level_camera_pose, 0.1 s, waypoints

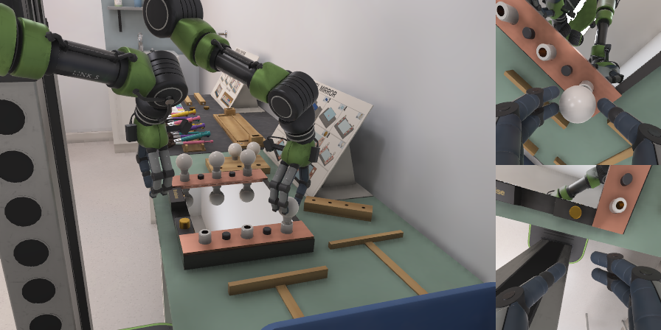R -182 353 763, 0 100 0, 58 0 -81, 31, tips 0 -24 145, 12 23 146, -12 23 146. L 98 402 789, -16 97 -21, 59 26 76, 46, tips 0 32 146, 12 -31 147, -12 -31 146. Base. Camera 505, 1 37 93, 100 -3 0
R455588441500600500558500419031t500500500i500500500m500500500 L524600447484597479559526576046t500500500i500500500m500500500 B500500500

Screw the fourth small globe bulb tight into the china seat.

R454588441501600500558500419031t500500501i500501500 L524600447499597475504525597047m500499500
